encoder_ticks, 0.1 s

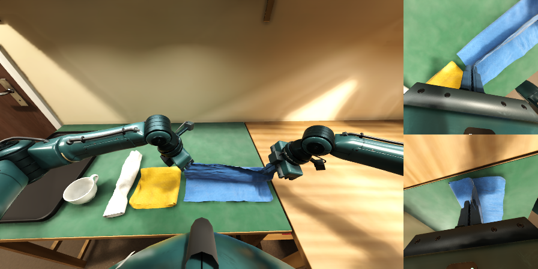R joints 79 69 -92 121 79 -62 -36, 420 -238 878, 22 25 -94, -97 6 -21, 2. L joints 73 36 -80 116 66 -80 -153, 430 56 903, 24 -24 -94, -78 -62 -4, 2. Torso joints 372. Base. Head 0 40. Camera 115 0 1310, 77 0 -64, 0 -100 0
2949,2838,997,3420,2948,1348,1640,2,2873,2455,1142,3370,2805,1141,308,2,372,0,0,2048,2048,2503

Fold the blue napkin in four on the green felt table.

2918,2871,983,3473,2858,1395,1692,4,2844,2470,1107,3430,2711,1159,342,0,372,0,0,2048,2048,2503
